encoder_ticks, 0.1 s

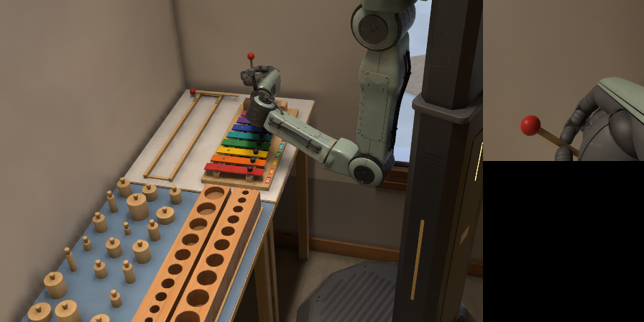R joints -8 -5 114 -73 -66 158, 601 -139 898, 96 -29 -7, -29 -95 -11, 0, tips 22 44 128, 25 66 130, 8 54 76, -13 52 68. Torso joints 524. Base. Camera -510 1148 1814, 54 -59 -60, -77 -63 -8
1961,1997,3345,1221,1298,3844,0,22,44,128,25,66,130,8,54,76,-13,52,68,524,0,0,2048

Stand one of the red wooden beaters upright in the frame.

1961,1993,3326,1211,1305,3869,0,23,48,126,26,61,128,8,54,76,-13,52,68,524,0,0,2048
